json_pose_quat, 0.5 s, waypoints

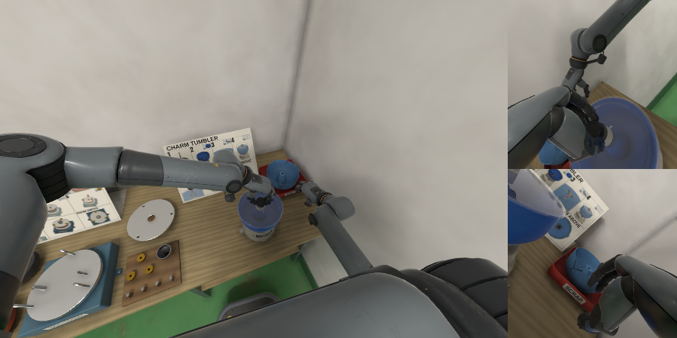R 467 -336 118, 30 -8 -95, 94 17 29, 46, tips 17 15 123, 26 78 124, 6 78 124, -13 40 67. L 436 -125 217, 0 1 -100, 13 99 1, 26, tips 17 -26 123, 25 -68 125, 6 -68 124, -13 -42 56. Base. Head -14 49. Camera 123 -21 770, 64 -16 -75, -25 -97 0
{"right": {"position": [0.467, -0.336, 0.118], "rotation": [0.144, 0.641, 0.751, 0.068], "gripper": 0.046, "thumb": [0.017, 0.015, 0.123], "index": [0.026, 0.078, 0.124], "middle": [0.006, 0.078, 0.124], "ring": [-0.013, 0.040, 0.067]}, "left": {"position": [0.436, -0.125, 0.217], "rotation": [0.001, -0.063, -0.998, -0.003], "gripper": 0.026, "thumb": [0.017, -0.026, 0.123], "index": [0.025, -0.068, 0.125], "middle": [0.006, -0.068, 0.124], "ring": [-0.013, -0.042, 0.056]}, "base": [0.000, 0.000, 0.000], "head": [-0.251, 0.848]}

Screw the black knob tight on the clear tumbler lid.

{"right": {"position": [0.468, -0.336, 0.117], "rotation": [0.143, 0.641, 0.751, 0.067], "index": [0.027, 0.078, 0.124], "middle": [0.006, 0.077, 0.124], "ring": [-0.013, 0.040, 0.066]}, "left": {"position": [0.440, -0.126, 0.218], "rotation": [0.002, -0.443, -0.897, -0.001], "gripper": 0.011, "thumb": [0.016, -0.037, 0.120], "index": [0.024, -0.062, 0.123], "middle": [0.006, -0.063, 0.123], "ring": [-0.013, -0.042, 0.057]}}
